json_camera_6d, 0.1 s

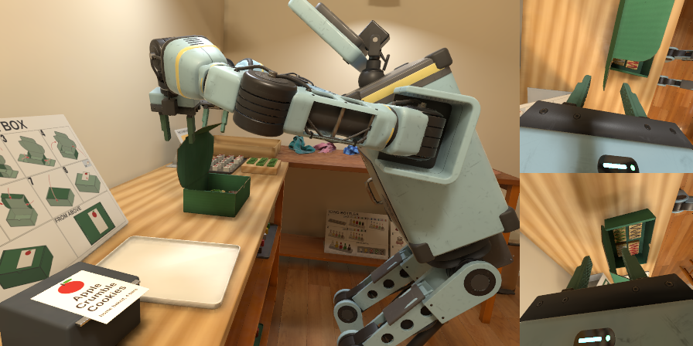R -159 -155 1155, -14 98 -11, 98 12 -15, 54. L -208 -94 872, -3 84 54, 99 11 -13, 54. Base. Camera 326, 5 -98 -22
{"right": {"position": [-0.159, -0.155, 1.155], "rotation": [0.138, 0.131, 0.982, 0.981, 0.117, -0.153], "gripper": 0.054}, "left": {"position": [-0.208, -0.094, 0.872], "rotation": [0.169, -0.529, 0.832, 0.985, 0.112, -0.129], "gripper": 0.054}, "base": [0.000, 0.000, 0.000]}

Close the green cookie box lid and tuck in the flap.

{"right": {"position": [-0.161, -0.135, 1.160], "rotation": [0.140, 0.126, 0.982, 0.982, 0.110, -0.155], "gripper": 0.049}, "left": {"position": [-0.211, -0.074, 0.874], "rotation": [0.165, -0.527, 0.833, 0.986, 0.100, -0.132], "gripper": 0.050}, "base": [0.000, 0.000, 0.000]}
